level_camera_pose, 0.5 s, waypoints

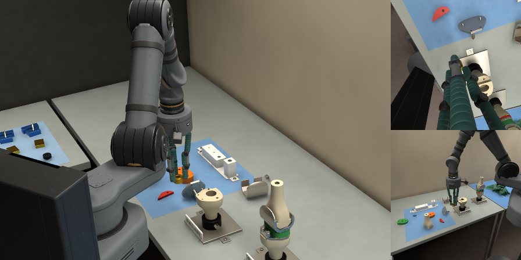R -100 947 1536, 0 100 -1, 63 0 78, 26. Base. Camera 1081, -3 47 88, 100 5 0
R475737634500600499563500578026 B500500500

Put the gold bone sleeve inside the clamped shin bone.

R494731619500600499578500562016
